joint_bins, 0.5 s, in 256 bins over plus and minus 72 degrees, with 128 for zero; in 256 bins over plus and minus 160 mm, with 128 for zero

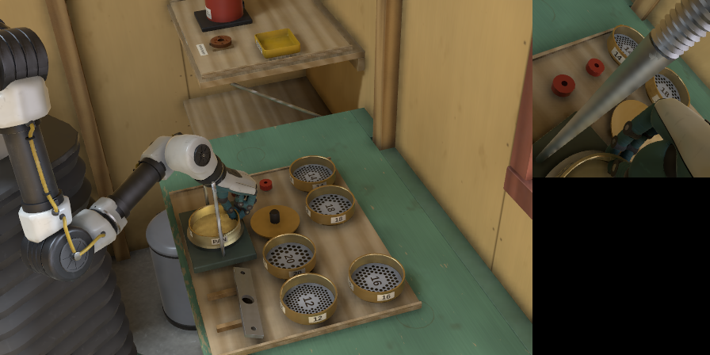R joints -16 13 115 -3 -70 28, 346 -310 857, -7 3 -100, 93 -36 -8, 0, tips 15 39 124, 24 51 126, 5 52 125, -10 43 56, -22 42 51. Torso joints 452. Base. Camera -495 -1131 1820, 61 52 -60, 61 -79 -7

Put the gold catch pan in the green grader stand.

129 130 137 128 117 131 38 128 116 130 129 138 129 128 137 129 128 127 131 128 127 130 128 128 128 128
